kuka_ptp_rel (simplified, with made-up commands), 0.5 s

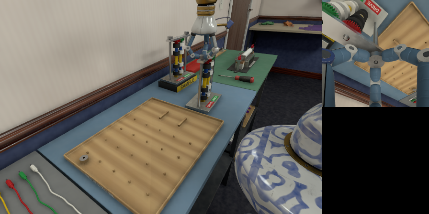R joints 15 20 -16 98 6 62 -132, 458 -211 1009, -1 0 -100, -16 99 0, 20, tips 0 -18 132, 16 9 132, -15 9 132. Torso joints 516. Base. Camera 184 442 1220, 50 -69 -52, -82 -57 -4

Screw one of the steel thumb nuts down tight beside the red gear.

PTP_REL {A1 -6.70, A2 1.00, A3 -8.82, A4 0.15, A5 3.99, A6 0.05, A7 51.92}
GRIP(4.9)
